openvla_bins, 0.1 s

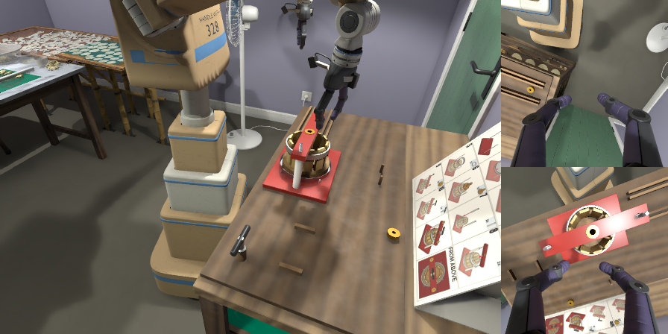R 193 -120 751, -9 74 67, 69 -44 57, 46, tips 0 -31 146, 0 31 146. L 205 -509 1231, -1 79 61, -4 -61 79, 40, tips 0 29 146, 0 -28 147. Base. Camera 1394, 0 -79 -61

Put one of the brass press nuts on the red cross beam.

132 131 122 127 109 112 89 128 128 128 128 128 128 128 128 128 128 128 128 81 128 128 128 128 128 128 128 128 128
